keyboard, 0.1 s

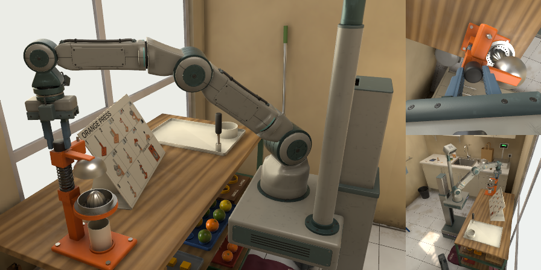R -372 386 839, 1 100 -2, 100 -1 2, 31. Base. Camera 702, -1 40 92, 100 1 0

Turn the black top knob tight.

> a1 e11 x6
